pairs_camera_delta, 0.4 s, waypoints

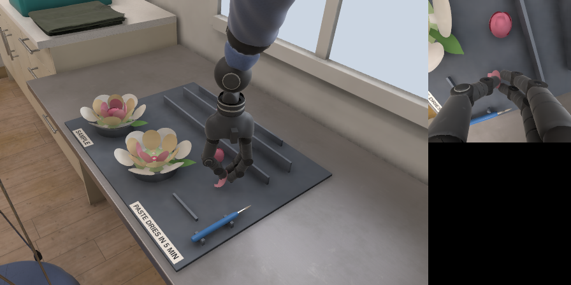R 31 71 870, -3 80 60, 98 -9 16, 0, tips 0 -11 177, 15 10 178, -15 8 179. Base. Camera 634, 3 -80 -60

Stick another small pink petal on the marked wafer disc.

position x=+0 y=-12 z=-9 grip=+1 thumb thumb_x=+0 thumb_y=+4 thumb_z=-2 index index_x=+0 index_y=+0 index_z=-1 middle middle_x=+0 middle_y=-4 middle_z=-2 | base forward=+0 left=+0 turn_left=+0.0
